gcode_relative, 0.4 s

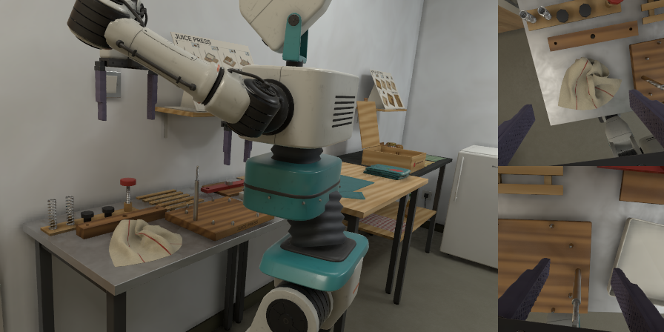R 362 -251 180, 0 0 -100, -29 -96 0, 83. L 446 178 346, 0 0 -100, -22 -98 0, 128. Base. Camera -313 898 450, 47 -86 -21, -87 -49 7

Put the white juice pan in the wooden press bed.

T1 G91 G1 X-3.9 Y-65.6 Z-71.1 A-0.1 B-0.1 C-3.6 S32.6
